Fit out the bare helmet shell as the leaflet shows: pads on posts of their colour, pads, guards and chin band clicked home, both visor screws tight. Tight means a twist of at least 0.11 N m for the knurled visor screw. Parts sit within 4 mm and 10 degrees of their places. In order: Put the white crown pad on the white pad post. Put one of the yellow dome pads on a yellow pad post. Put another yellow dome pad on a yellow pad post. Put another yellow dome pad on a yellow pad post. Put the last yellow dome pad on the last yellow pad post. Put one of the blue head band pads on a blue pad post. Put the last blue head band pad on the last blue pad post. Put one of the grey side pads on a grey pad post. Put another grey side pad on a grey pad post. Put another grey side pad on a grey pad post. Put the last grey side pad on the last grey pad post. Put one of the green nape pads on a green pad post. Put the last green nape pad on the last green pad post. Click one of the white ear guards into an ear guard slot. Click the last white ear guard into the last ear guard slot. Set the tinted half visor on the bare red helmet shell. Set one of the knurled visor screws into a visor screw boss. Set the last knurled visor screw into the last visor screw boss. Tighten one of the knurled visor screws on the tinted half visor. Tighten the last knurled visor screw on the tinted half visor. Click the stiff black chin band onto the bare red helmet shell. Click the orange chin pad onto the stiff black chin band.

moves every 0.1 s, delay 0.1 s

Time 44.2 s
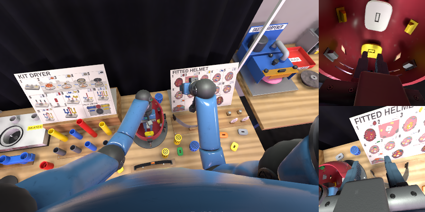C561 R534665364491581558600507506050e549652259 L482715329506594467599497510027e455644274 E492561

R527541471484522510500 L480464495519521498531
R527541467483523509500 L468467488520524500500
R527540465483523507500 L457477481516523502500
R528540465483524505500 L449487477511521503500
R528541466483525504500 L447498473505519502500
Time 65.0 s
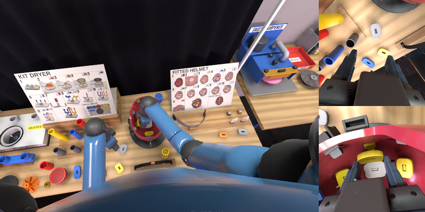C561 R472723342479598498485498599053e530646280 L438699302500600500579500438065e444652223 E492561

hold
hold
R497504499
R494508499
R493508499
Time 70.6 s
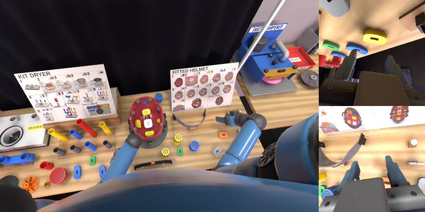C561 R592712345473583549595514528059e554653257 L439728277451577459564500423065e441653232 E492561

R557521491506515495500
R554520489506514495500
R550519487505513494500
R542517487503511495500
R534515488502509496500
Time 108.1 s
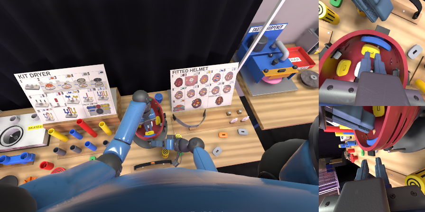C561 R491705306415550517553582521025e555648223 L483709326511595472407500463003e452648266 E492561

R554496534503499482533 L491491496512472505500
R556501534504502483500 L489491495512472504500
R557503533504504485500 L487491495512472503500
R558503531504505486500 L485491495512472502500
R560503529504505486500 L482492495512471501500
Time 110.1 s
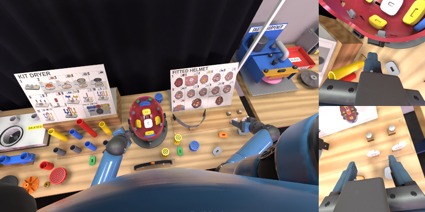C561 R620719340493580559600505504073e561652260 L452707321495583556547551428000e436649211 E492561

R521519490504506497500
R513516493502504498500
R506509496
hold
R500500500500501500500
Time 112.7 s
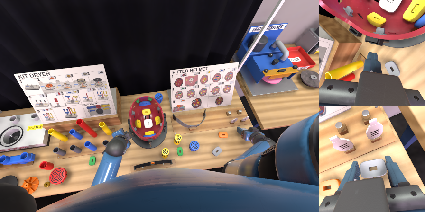C561 R629733335503576564600503492059e565651262 L451711320495583556546551427000e437648210 E492561

R447476503500502522500 L504506503
R442474506499501523500
R441473507497500523500
R440473507495499522500
R440473506494497520500
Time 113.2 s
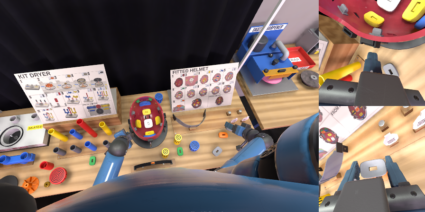C561 R601719337476574563591540487059e553653255 L452714321495583556546551428000e437649212 E492561

R440473504492496519500
R440474502490496518500
R440475500488496517500
R439476498487495516500
R439477496485494514500
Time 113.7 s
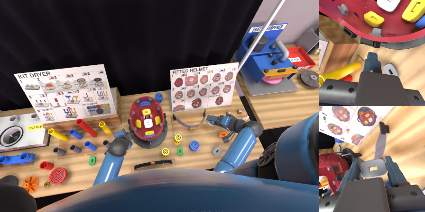C561 R568704339449571548573565482059e547653250 L452714321495583556546551428000e437649212 E492561

R439478494483494512500
R439480493481494511500
R439483491480494509500
R438486490478495507500
R438491491477496504500
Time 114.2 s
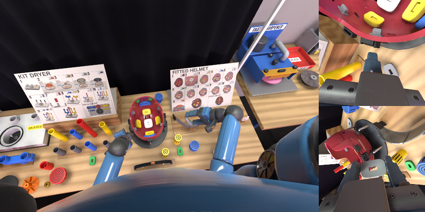C561 R535693335431570518562571465059e548653250 L452714321495583556546551428000e437649212 E492561

R438495491476497502500
R439501493476499499500
R440507494476500497500
R441513497476503495500
R442519500477506494500
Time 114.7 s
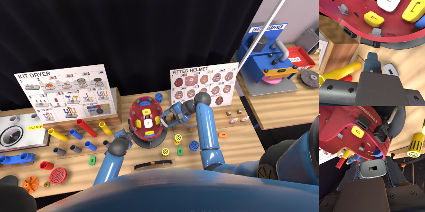C561 R502692331430570484563549440059e549652261 L452714321495583556546551428000e437649212 E492561

R448525502478508492500
R455530503480510491500
R466531504484510492500
R477530504488510493500
R486526503493508495500
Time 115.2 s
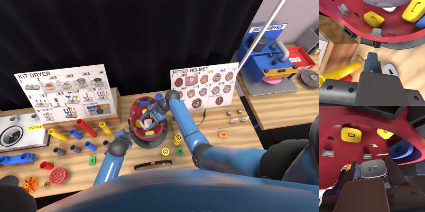C561 R476707331436569465557511418059e540648278 L452714321495583556546551428000e437649212 E492561

R492520501496504497500
R497511500498502498500
R499503500
hold
hold
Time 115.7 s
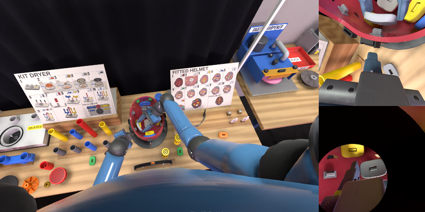C561 R471716332438570465550501413059e537646283 L452714321495583556546551428000e437649212 E492561

R496500498 L502499502
R491501496499500500500 L505499503
R491501495 L505500503
R493500496 L504500503
R496500497
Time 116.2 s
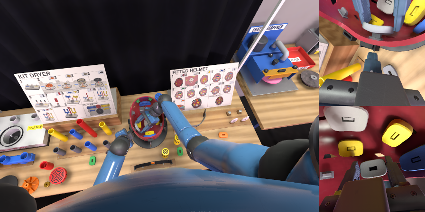C561 R468716331438570464550501413059e536646284 L453714322495583556546551428000e437649214 E492561

L501500500500501500500
hold
hold
R496501498 L503500501
R493503496 L505500503501500500500
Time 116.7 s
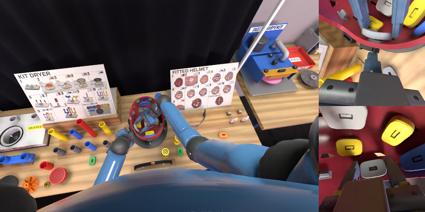C561 R467716330438570464550501413059e535646283 L454714323495583556546551427000e436649214 E492561

R491503494500500501500 L507498505
R489504492 L508497507
R487505491 L509497510
R487506490 L511497511
R488505491
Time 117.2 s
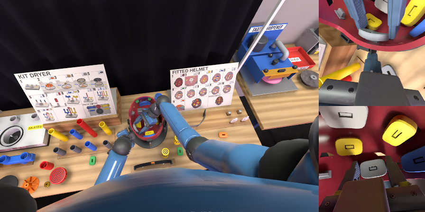C561 R466716330438570466549501413060e535646283 L454715322492584554546551427000e436650215 E492561

R490503492
R494501494 L507494509
R498499496 L505494507
R501498498 L502495504
R503498500 L500497501
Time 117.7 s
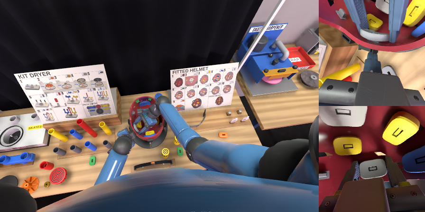C561 R466717329437570465550501413059e535646282 L455715322493583555546552428000e436650215 E492561

R503498501
hold
hold
hold
R503500501501500499510 L500500500500500501540
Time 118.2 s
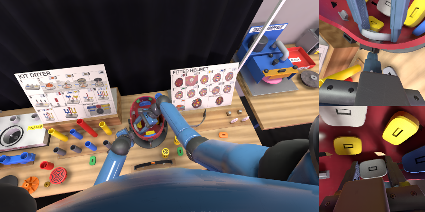C561 R466716329437569464550501413059e535646283 L455714323495582557546552428000e437649214 E492561

R503500501501500499506 L500500500500500501540
L501499500500500500540
L501499500500500500540
L501499500500500500540
L500500500500500500540
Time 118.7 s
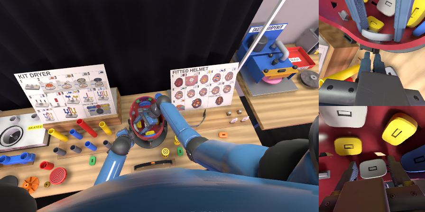C561 R467716329438570465550501413069e535646283 L455714323495582556545552428018e436649214 E492561

L500500500500500500540
hold
hold
hold
R501498500 L499499499
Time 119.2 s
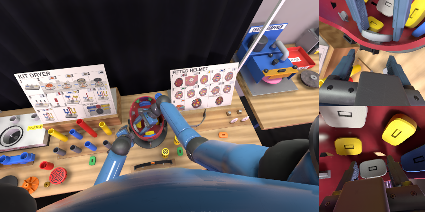C561 R467716329438570465550501413065e535646283 L455714323495582556545552428072e436649214 E492561

R506494503 L493498494499501502500
R513488505500499499500 L487497489497501506500
R521477502501496497500 L486501485494502512500
R528468497503492494500 L486506482491505519500
R540468495507489489500 L487509480489506525500
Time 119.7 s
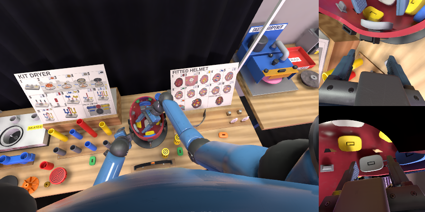C561 R472710331440571464552501415065e538647281 L450714318488584552539553424072e436649212 E492561

R551473496512487485500 L488510481488506528500
R559484499516486483500 L490510485488507528500
R563494503519487483500 L492510487487508528500
R563501505520487484500 L494510489486508528500
R562505506519488485500 L496509491485507527500
